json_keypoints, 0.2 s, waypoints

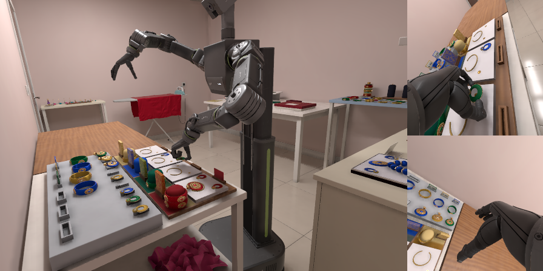R 531 -166 375, 0 0 -100, 100 0 0, 81, tips 13 -10 103, 18 89 104, 3 90 105, -11 90 102, -24 88 86. L 343 101 5, 0 0 -100, -77 64 0, 20, tips 13 -16 91, 14 -61 92, 6 -36 58, -8 -34 52, -18 -34 47. Base. Camera 554 1036 378, -31 -91 -27, -94 34 -5
{"right": {"points": [531.0, -165.5, 494.7, 480.4, -165.5, 374.8, 581.0, -165.6, 374.5], "thumb": [12.5, -10.4, 103.3], "index": [17.7, 89.0, 104.3], "middle": [3.3, 89.6, 105.3], "ring": [-10.5, 89.9, 102.2], "little": [-23.7, 87.8, 85.8]}, "left": {"points": [343.1, 100.6, 124.6, 327.8, 113.6, 4.6, 358.4, 87.7, 4.6], "thumb": [13.5, -15.8, 90.9], "index": [13.7, -61.0, 91.6], "middle": [5.7, -36.1, 58.4], "ring": [-8.2, -33.9, 52.0], "little": [-18.0, -33.7, 47.0]}, "base": [0.0, 0.0, 0.000]}

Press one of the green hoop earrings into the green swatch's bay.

{"right": {"points": [531.1, -165.6, 494.7, 480.5, -165.3, 374.8, 581.1, -165.5, 374.6]}, "left": {"points": [342.8, 100.3, 115.0, 328.1, 112.6, -4.9, 357.4, 87.9, -5.0], "thumb": [13.3, -16.5, 89.9], "index": [13.6, -58.5, 90.9], "middle": [5.7, -36.1, 58.3], "ring": [-8.2, -34.0, 51.8], "little": [-17.8, -33.8, 47.4]}, "base": [-0.2, 0.2, 0.000]}
